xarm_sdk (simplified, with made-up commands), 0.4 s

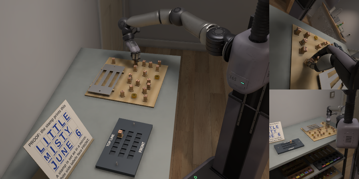R 173 -579 43, 0 0 -100, 17 98 0, 2, tips 13 29 104, 13 51 105, 6 36 59, -8 34 52. Base. Camera 1098 513 935, -51 -61 -61, -77 64 0
arm.set_servo_cartesian([172.6, -578.5, 42.8, -180.0, -0.2, 170.0])
arm.set_gripper_position(26)
arm.move_thumb(12.9, 28.7, 104.0)
arm.move_index(13.0, 51.0, 104.9)
arm.move_middle(5.6, 36.4, 58.9)
arm.move_ring(-8.4, 34.1, 52.3)
base.move(0.0, 0.0, 0.0)

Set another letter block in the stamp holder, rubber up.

arm.set_servo_cartesian([218.7, -535.8, 84.6, -180.0, -0.2, 164.7])
arm.set_gripper_position(0)
arm.move_thumb(13.8, 41.0, 99.6)
arm.move_index(14.9, 38.6, 100.4)
arm.move_middle(5.6, 36.4, 55.0)
arm.move_ring(-8.4, 34.0, 50.3)
